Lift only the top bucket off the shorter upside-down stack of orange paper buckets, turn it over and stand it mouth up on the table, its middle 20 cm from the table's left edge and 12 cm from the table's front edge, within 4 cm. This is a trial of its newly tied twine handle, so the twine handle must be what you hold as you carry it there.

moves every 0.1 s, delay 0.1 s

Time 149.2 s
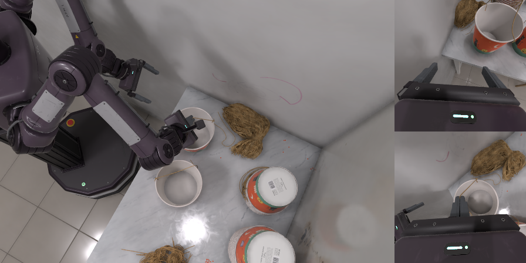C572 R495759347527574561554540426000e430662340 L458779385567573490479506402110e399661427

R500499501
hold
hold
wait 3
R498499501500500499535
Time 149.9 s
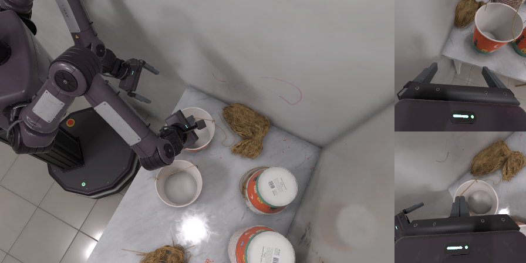C572 R495759347527574561554540426000e430662340 L458779385567573490479506402110e399661427

hold
R499499500
hold
hold
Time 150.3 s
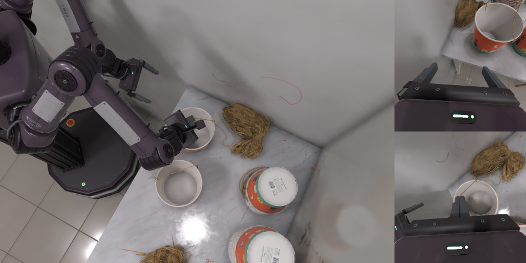C572 R495759347528574561555540426014e430662340 L458779385567573490479506402110e399661427

hold
hold
hold
R498498500499500500507
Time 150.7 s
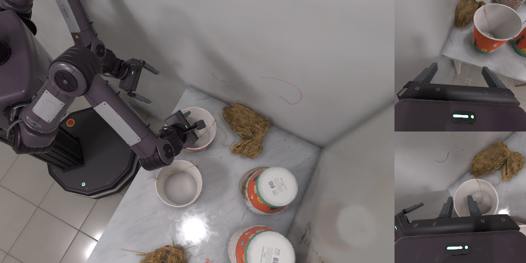C572 R495759347528574561555540426035e430662340 L458779385567573490479506402110e399661427

R496492496
R494486490500500500508e496493491
R494481483e494489483
R495478477500500500504e492486475
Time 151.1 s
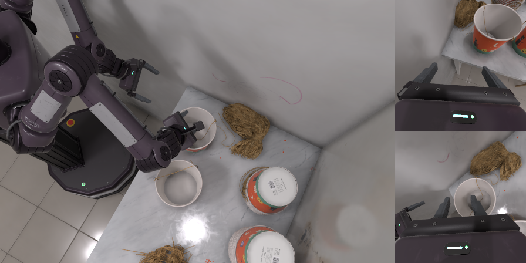C572 R494754343528574561555540426050e428659337 L458779386567573490479506402110e399661427

R499477473e494489472
R504477470
R506478468e500496472
R506479468500499500505e497494465
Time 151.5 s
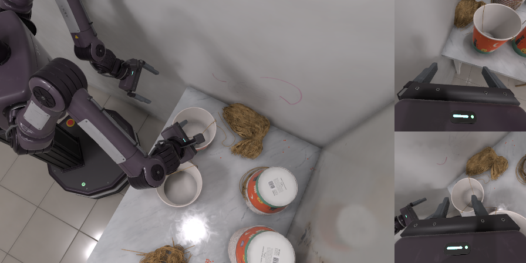C572 R496743327528574561555540426059e425654325 L458779386567573490479506402110e399661428

R506481470e497497468
R505483474e500500476
R503485479
R502488484
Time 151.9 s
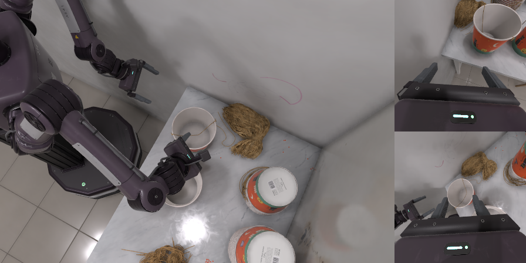C572 R498737317527574561555540427059e424653313 L458779385567573490479506402110e399661428

R501494492
hold
hold
hold
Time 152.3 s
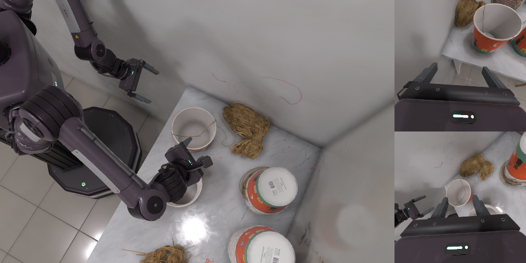C572 R499736314527574561555540427059e424653312 L458779385567573490479506402110e399661428

hold
hold
R498499501
hold
